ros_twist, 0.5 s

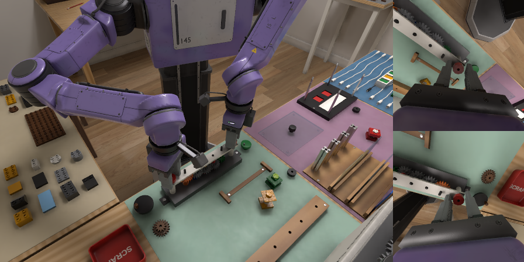R 478 -208 889, 0 0 -100, 74 -67 0, 33. L 405 -4 889, -1 0 -100, -75 66 1, 33. Base. Camera 829 -254 1404, -67 22 -71, 31 95 0

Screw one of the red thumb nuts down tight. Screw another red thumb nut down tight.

right_twist: {linear: {x: 0.000, y: 0.000, z: 0.001}, angular: {x: 0.00, y: 0.00, z: -0.84}}
right_gripper: {position: 0.000}
left_twist: {linear: {x: 0.000, y: 0.001, z: -0.001}, angular: {x: 0.00, y: -0.01, z: -0.85}}
left_gripper: {position: 0.000}
cmd_vel: {linear: {x: 0.000, y: 0.000}, angular: {z: 0.000}}
